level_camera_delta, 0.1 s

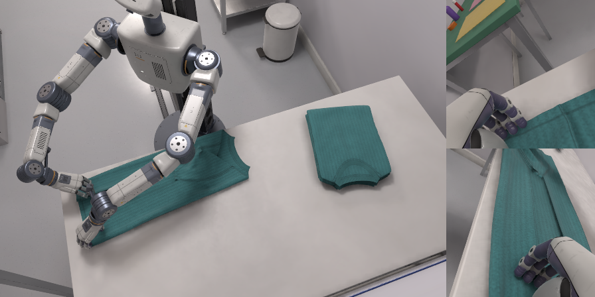R -622 1314 517, 1 100 0, 100 -1 -2, 42, tips 15 18 125, 21 75 125, 4 75 125, -13 76 122, -28 78 110. L -540 1314 330, -1 100 -1, 83 1 56, 42, tips 15 -18 124, 21 -75 125, 4 -75 125, -13 -76 121, -27 -78 109. Base. Camera 1333, -3 89 46, 100 4 0

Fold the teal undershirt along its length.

R500503500500500500501t500499500i500500500m500500500r500500500l500501500 L500504500500500500499t500500500i501500500m500500500r500500500l500500500 B500500500
